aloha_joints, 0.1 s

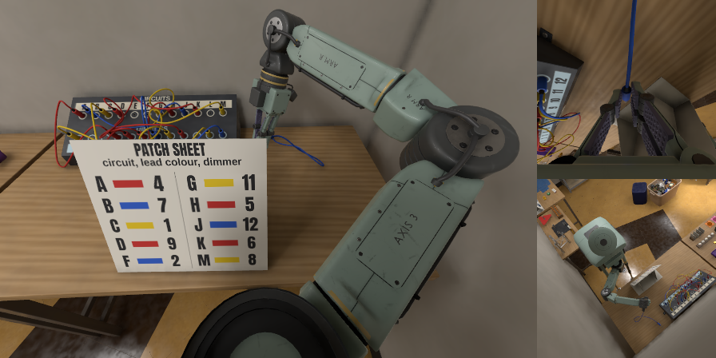R joints 55 110 -78 92 -52 98 97, 693 8 972, -17 25 -95, -81 -59 -1, 15. Torso joints 582. Base. Head -2 47. Camera 236 -3 1311, 68 -2 -73, -3 -100 0
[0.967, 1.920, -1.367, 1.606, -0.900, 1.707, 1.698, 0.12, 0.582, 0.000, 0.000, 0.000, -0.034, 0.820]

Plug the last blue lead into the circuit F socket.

[1.023, 1.976, -1.267, 1.683, -1.026, 1.698, 1.685, 0.00, 0.583, 0.000, 0.000, 0.000, -0.034, 0.820]
